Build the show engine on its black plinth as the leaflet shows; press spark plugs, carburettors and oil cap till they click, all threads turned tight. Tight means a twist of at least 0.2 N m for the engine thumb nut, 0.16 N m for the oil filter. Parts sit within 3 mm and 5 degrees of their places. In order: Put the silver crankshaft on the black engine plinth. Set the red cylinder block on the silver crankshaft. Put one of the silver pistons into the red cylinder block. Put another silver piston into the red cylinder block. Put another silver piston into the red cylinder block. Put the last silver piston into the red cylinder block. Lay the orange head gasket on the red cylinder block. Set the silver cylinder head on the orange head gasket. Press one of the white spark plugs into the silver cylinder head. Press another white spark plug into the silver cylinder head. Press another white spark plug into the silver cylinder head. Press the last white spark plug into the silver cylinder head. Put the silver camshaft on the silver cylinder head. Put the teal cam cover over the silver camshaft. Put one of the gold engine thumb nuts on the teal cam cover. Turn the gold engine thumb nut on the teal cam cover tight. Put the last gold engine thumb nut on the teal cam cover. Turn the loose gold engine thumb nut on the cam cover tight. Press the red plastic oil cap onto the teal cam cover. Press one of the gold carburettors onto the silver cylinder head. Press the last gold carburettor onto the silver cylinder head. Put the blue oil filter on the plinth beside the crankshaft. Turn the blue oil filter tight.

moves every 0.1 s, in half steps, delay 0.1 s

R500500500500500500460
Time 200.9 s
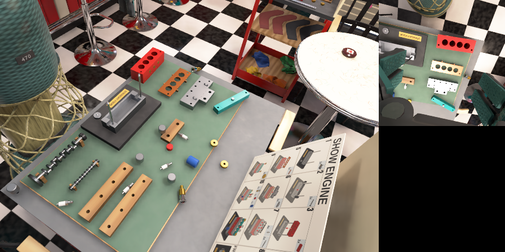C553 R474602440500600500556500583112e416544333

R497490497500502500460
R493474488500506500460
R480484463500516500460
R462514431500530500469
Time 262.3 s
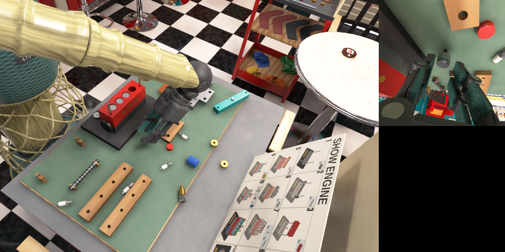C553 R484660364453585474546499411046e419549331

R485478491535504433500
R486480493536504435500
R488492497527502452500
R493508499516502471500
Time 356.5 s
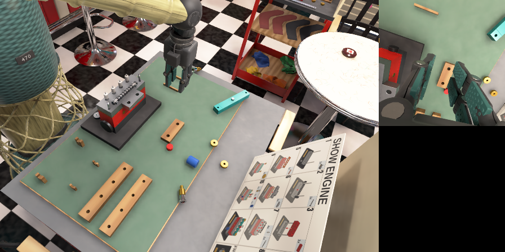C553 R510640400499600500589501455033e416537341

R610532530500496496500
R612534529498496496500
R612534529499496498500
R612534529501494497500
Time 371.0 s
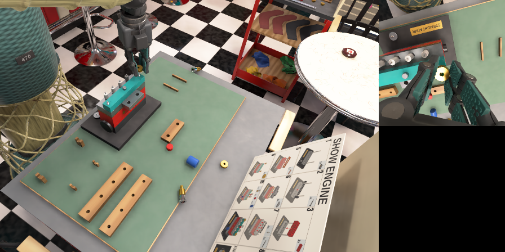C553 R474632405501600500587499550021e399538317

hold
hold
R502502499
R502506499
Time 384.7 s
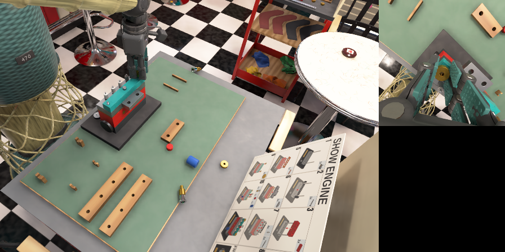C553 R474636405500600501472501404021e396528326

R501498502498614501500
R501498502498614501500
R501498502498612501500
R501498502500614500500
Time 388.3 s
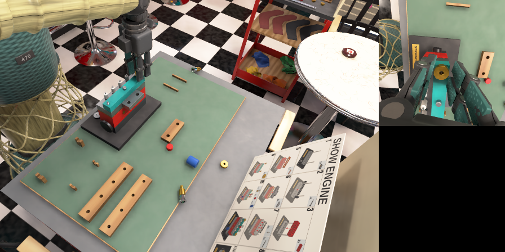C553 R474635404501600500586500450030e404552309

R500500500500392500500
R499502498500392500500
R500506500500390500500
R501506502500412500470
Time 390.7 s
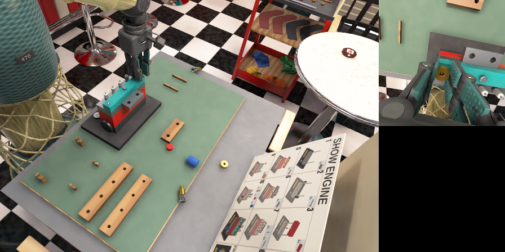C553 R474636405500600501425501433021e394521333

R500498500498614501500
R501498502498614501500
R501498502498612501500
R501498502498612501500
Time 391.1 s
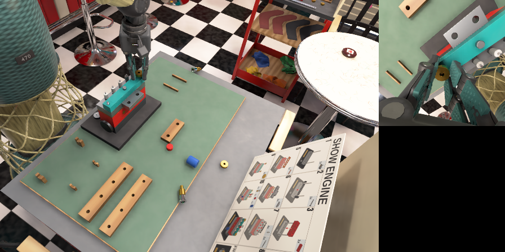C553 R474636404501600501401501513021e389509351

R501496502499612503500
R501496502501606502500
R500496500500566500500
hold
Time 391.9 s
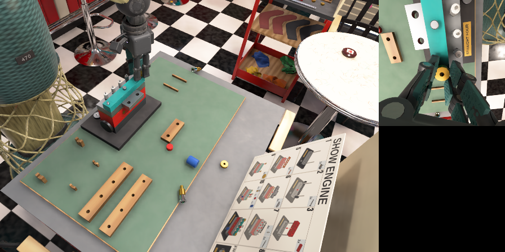C553 R474636404500600501442500581021e386502369

hold
hold
R500500500500474500500
R500498500500428500500
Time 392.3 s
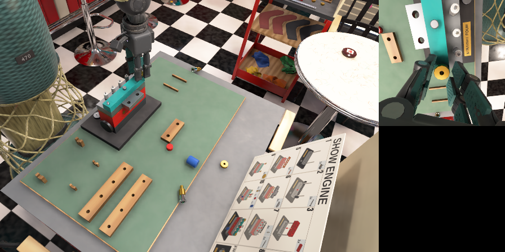C553 R474635405500600500440500580030e387503368

R499498498500398500500e512532410
R498500496500388500500
R500500500500386500500
R501500502500386500500
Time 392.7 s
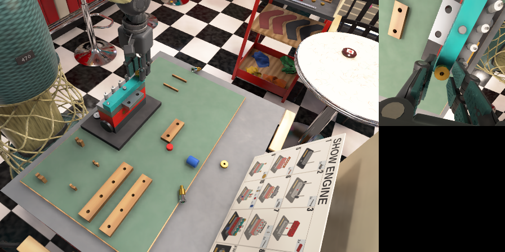C553 R474635404500600500402500517030e390511347

R500500500500386500500e522554417
R500500500500386500500
R501500502500386500500
R500502500500386500500
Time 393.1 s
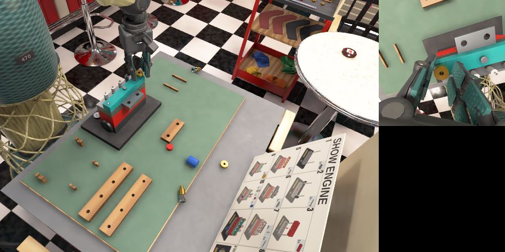C553 R474635405500600500423500437030e395524330

R500502500500388500500
R500500500500386500500
R500500500500386500500
R500502500500386500500
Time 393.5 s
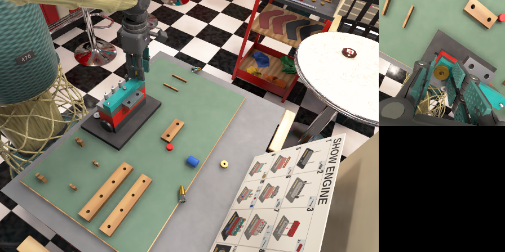C553 R474635404500600500497500400030e399538318

R498502501500388500500
R498500501500390500500
R501500502500392500500
R501502502500392500500
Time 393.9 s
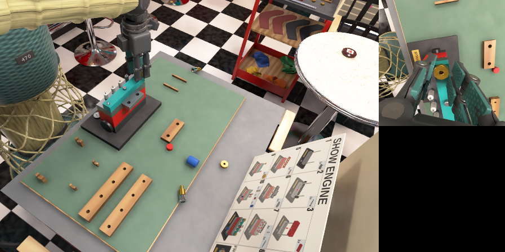C553 R474635404501600500573500431030e403550310

R500502500500392500500
R500500500500392500500
R500500500498392501500
R501504502498392501500
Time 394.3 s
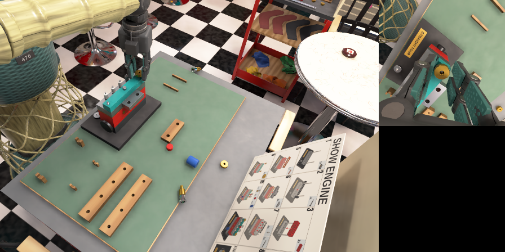C553 R474635404500600501600500505030e406561306

R501506502500402500470
R500504500500440500500
hold
hold
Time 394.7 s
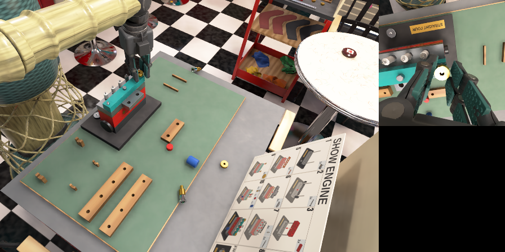C553 R474636405500600500581500559021e408566304

R500500500500512500500
R500500500500550500500
R500500500500588500500
R500500500500606500500
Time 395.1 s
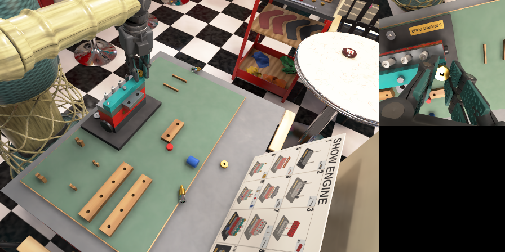C553 R474636405500600501593500537021e406562305

R500500500500610500500
R500500500500608500500
R500498500500608500500
R500498500500610500500
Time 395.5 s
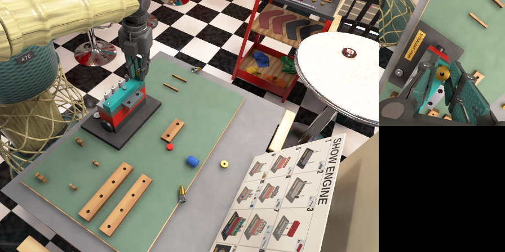C553 R474636404501600501591500459021e403551309

R500498500498608501500
R502498499498610501500
R502498499500612500500e484448535
R502498499500612500500
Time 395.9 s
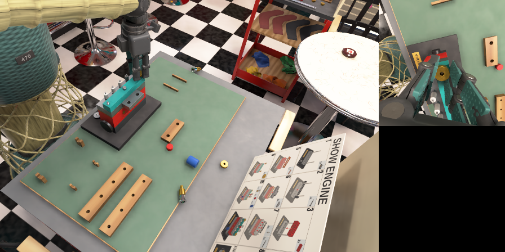C553 R474636405500600500532500405021e400540316

R502498499500614500500
R502498499500614500500
R502498499500614500500
R500498500498614501500
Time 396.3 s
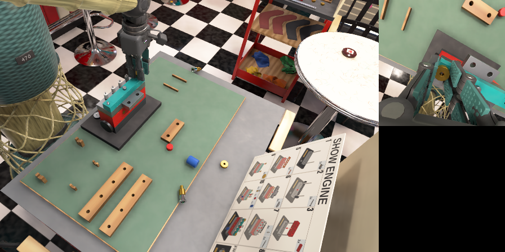C553 R474636405500600501450501414021e396528326

R500498500498612501500
R500498500498612501500
R500498500498614501500
R500498500498614501500
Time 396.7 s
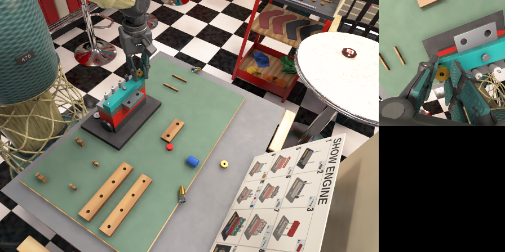C553 R474636405501600501402501481021e392515342

R500496500498612501500
R501496502499612503500e481450604
R501496502499612503500
R501496502498580501500
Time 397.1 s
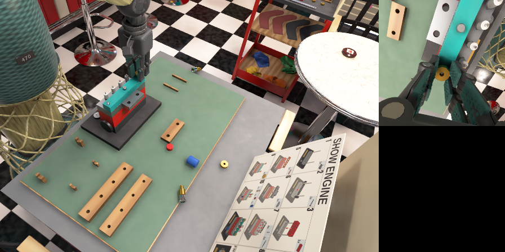C553 R474636404500600501421500561021e387505362

R500496500497534499500
hold
hold
R500496500500498500510
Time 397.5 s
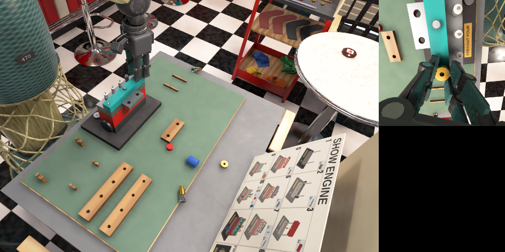C553 R474636404500600500439500579021e387503367

R501496502500500500509
hold
hold
R500500500500484500500
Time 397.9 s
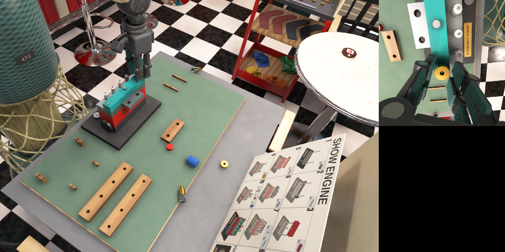C553 R474636405500600500439500579030e387503367

R499498498500442500500
R499498498500404500500
R499498498500388500500
R500500500499386498500
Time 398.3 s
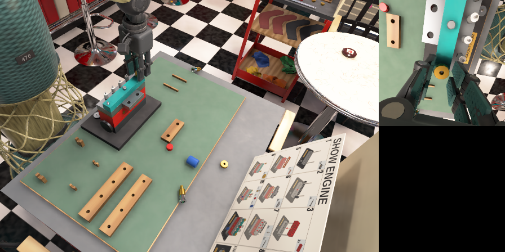C553 R474635404500600500408500540030e389509351

R501500502499386498500
R500500500500388500500
R500502500500386500500e523558425
R500502500500386500500
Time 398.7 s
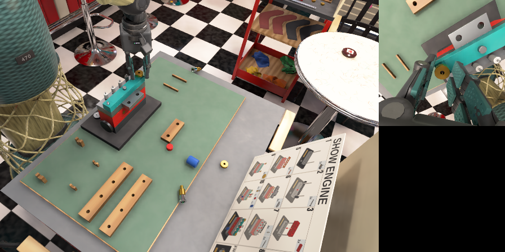C553 R474635404501600500410501457030e394521333

R499500503500386500500
R500500500500388500500
R500502500500386500500
R500502500499386498500
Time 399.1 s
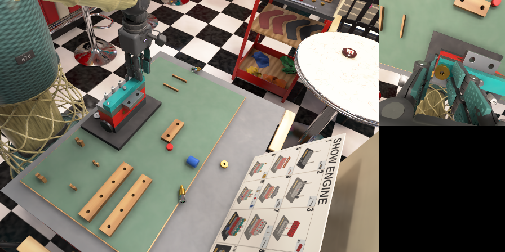C553 R474635404500600501473501404030e398535319

R500500500499390498500
R500500500498392501500
R500502500498392501500
R501502502500390500500
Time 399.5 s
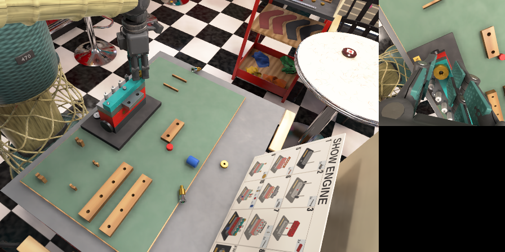C553 R474635404501600500553500415030e402547312

R498500501500390500500
R498500501500392500500
R501500502500392500500
R501502502498392501500
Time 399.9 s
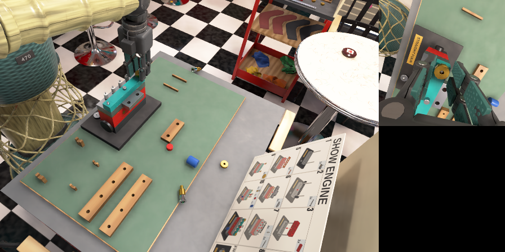C553 R474635404501600501598500481030e405558306

R500504500498392501500
R500504500500392500470
R500504500500422500500
hold
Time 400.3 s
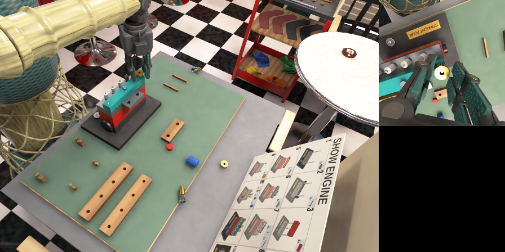C553 R474636405500600501583499556022e408567304

R500502500500494500500
R500502500500502500500
R500502500500532500500
R500502500500574500500
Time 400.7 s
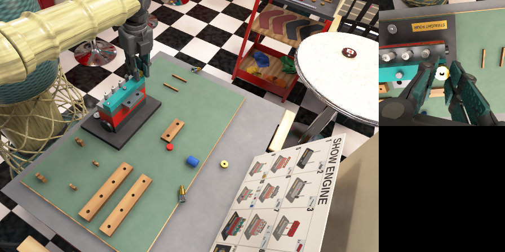C553 R474636405500600500580499559021e408566304

R500502500500600500500
R500502500500608500500e489460515
R500502500500608500500
R500502500500606500500
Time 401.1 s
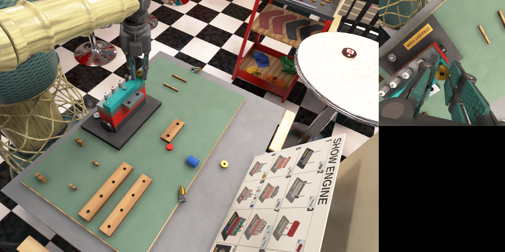C553 R474636405501600501600500491021e405557307

R500502500500606500500
R500502500500610500500
R500502500498610501500
R502502499499610503500
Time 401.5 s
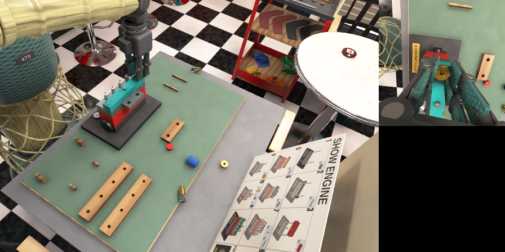C553 R474636405501600501562500422021e402546312

R502502499500612500500
R500502500500612500500
R500502500500612500500
R500502500498612501500
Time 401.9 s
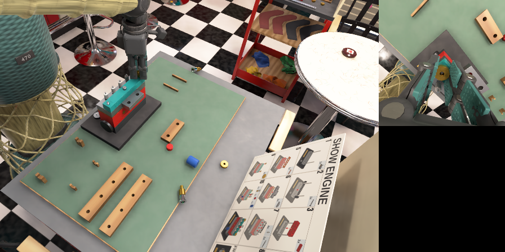C553 R474636405501600501484501401021e398534320

R500500500498612501500
R500500500500612500500
R500500500500592500500
R500500500498550501500
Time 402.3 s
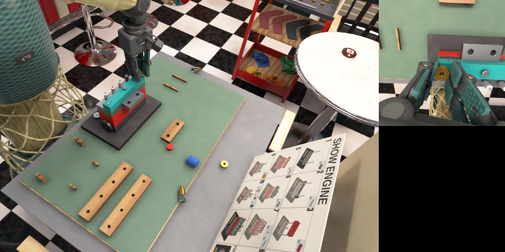C553 R474636404501600501418501443024e394522332

hold
hold
R500498500500538500500
R500498500500570500500
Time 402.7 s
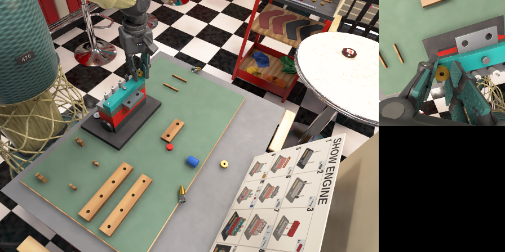C553 R474636405500600500410500457022e393519336

R500498500500554500500
hold
hold
hold
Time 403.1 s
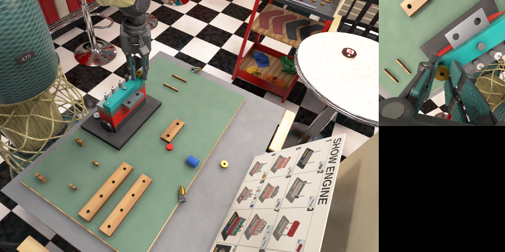C553 R474636404500600500401500487021e392516340

R500498500500540500500
R500498500500572500500
R501498502500554500500
R501498502498522501500
